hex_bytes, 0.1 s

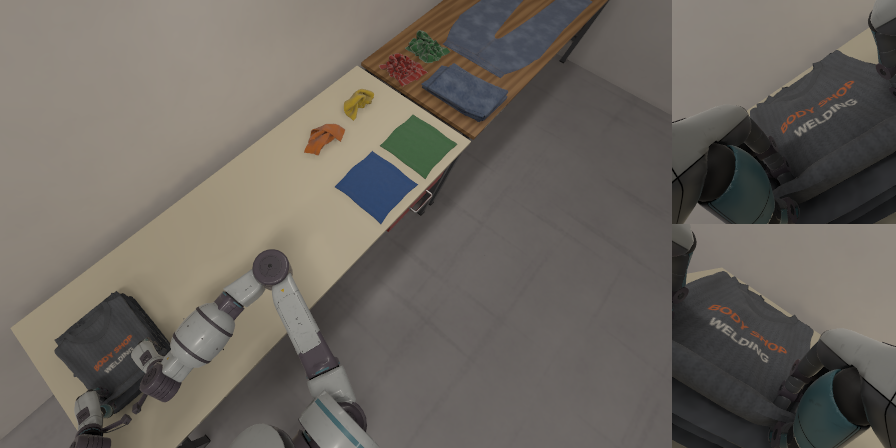R -599 1289 94, -12 99 11, -72 -16 67, 12, tips 22 43 153, 30 75 154, 6 75 154. L -725 1287 -47, -12 99 11, 72 16 -67, 12, tips 22 -43 153, 30 -75 155, 6 -76 154. Base. Camera 2178, 2 90 43, 100 -2 0

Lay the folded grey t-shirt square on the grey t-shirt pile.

8037F37FD81C806801D3D7FB7ED7FE8008158067FA8168017FA80E8007E87F9801D728008008008008008007FF7F4803800800800
